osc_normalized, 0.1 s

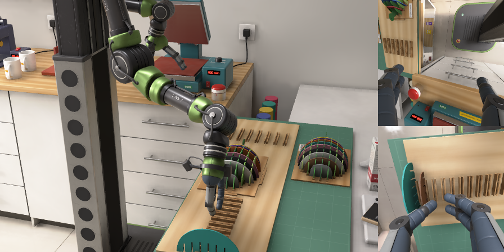R 483 -472 117, 0 3 -100, -1 100 3, 13, tips 0 -16 146, 12 14 147, -12 14 147. L 110 221 260, 31 0 -95, -95 0 -31, 126, tips 0 75 145, 12 -74 147, -12 -74 147. Base. Camera 768 -1591 859, -27 87 -40, 96 29 -2

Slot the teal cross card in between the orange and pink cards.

[0.005, -0.076, 0.001, 0.000, 0.000, 0.000, 0.79, 0.000, 0.000, 0.000, 0.000, 0.000, 0.000, 0.000, 0.000, 0.000, 0.001, -0.002, 0.000, 0.000, 0.000, 0.000, -1.00, 0.000, 0.000, 0.000, 0.000, 0.000, 0.000, 0.000, 0.000, 0.000, 0.000, 0.000, 0.000]
